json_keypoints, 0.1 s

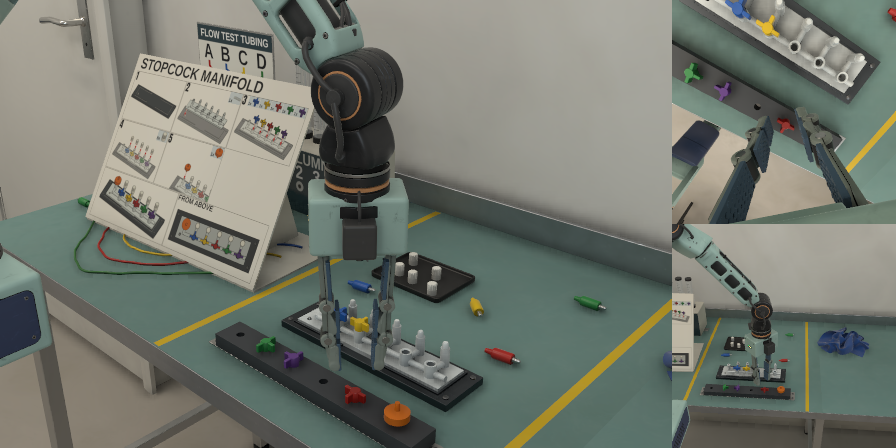R 343 -282 75, 0 0 -100, 70 -71 0, 32. Base. Camera -179 -740 520, 67 62 -40, 68 -73 -1
{"arm": {"points": [343.2, -282.8, 194.7, 324.9, -263.5, 74.7, 361.8, -300.9, 74.6]}, "base": [0.0, 0.0, 0.000]}

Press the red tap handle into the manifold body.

{"arm": {"points": [333.1, -291.9, 192.3, 314.5, -273.1, 72.4, 351.4, -310.5, 72.3]}}
